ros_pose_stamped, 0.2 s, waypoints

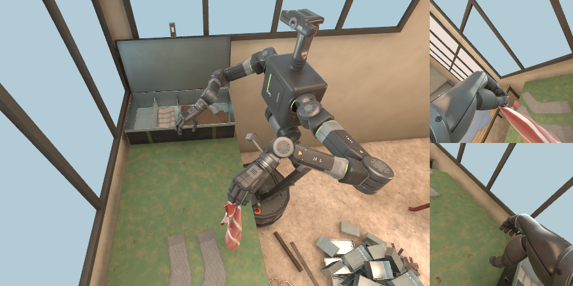R 513 -36 1034, 28 16 -95, 92 24 31, 68, tips 15 5 124, 21 88 125, 4 88 125, -13 89 122, -27 88 109. L 426 487 1238, 42 21 -88, -78 -41 -47, 0, tips 16 -40 126, 22 -54 127, 4 -53 128, -12 -47 122, -27 -49 109. Base. Camera 569 808 1933, -16 -62 -77, -97 24 0
right_pose: {position: {x: 0.5130, y: -0.0357, z: 1.0339}, orientation: {x: 0.598, y: 0.784, z: 0.150, w: 0.065}}
right_gripper: {position: 0.0679}
right_thumb: {thumb_x: 0.0148, thumb_y: 0.0053, thumb_z: 0.1243}
right_index: {index_x: 0.0211, index_y: 0.0881, index_z: 0.1253}
right_middle: {middle_x: 0.0043, middle_y: 0.0883, middle_z: 0.1255}
right_ring: {ring_x: -0.0129, ring_y: 0.0885, ring_z: 0.1218}
right_little: {little_x: -0.0266, little_y: 0.0879, little_z: 0.1091}
left_pose: {position: {x: 0.4258, y: 0.4870, z: 1.2380}, orientation: {x: -0.828, y: 0.505, z: -0.129, w: 0.206}}
left_gripper: {position: 0.0000}
left_thumb: {thumb_x: 0.0158, thumb_y: -0.0401, thumb_z: 0.1261}
left_index: {index_x: 0.0216, index_y: -0.0544, index_z: 0.1268}
left_middle: {middle_x: 0.0043, middle_y: -0.0525, middle_z: 0.1279}
left_ring: {ring_x: -0.0122, ring_y: -0.0466, ring_z: 0.1218}
left_little: {little_x: -0.0274, little_y: -0.0490, little_z: 0.1091}
base: {forward: 0.0000, left: 0.0000, turn_left: 0.000}

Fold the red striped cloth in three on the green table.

right_pose: {position: {x: 0.5145, y: -0.0345, z: 1.0332}, orientation: {x: 0.598, y: 0.785, z: 0.149, w: 0.065}}
right_gripper: {position: 0.0680}
right_thumb: {thumb_x: 0.0149, thumb_y: 0.0058, thumb_z: 0.1242}
right_index: {index_x: 0.0211, index_y: 0.0883, index_z: 0.1253}
right_middle: {middle_x: 0.0044, middle_y: 0.0885, middle_z: 0.1255}
right_ring: {ring_x: -0.0128, ring_y: 0.0887, ring_z: 0.1218}
right_little: {little_x: -0.0270, little_y: 0.0877, little_z: 0.1090}
left_pose: {position: {x: 0.4277, y: 0.4882, z: 1.2366}, orientation: {x: -0.828, y: 0.505, z: -0.128, w: 0.205}}
left_gripper: {position: 0.0006}
left_thumb: {thumb_x: 0.0210, thumb_y: -0.0849, thumb_z: 0.1015}
left_index: {index_x: 0.0184, index_y: -0.0262, index_z: 0.1126}
left_middle: {middle_x: 0.0057, middle_y: -0.0358, middle_z: 0.1185}
left_ring: {ring_x: -0.0121, ring_y: -0.0465, ring_z: 0.1218}
left_little: {little_x: -0.0275, little_y: -0.0489, little_z: 0.1091}
base: {forward: -0.0001, left: -0.0001, turn_left: 0.000}
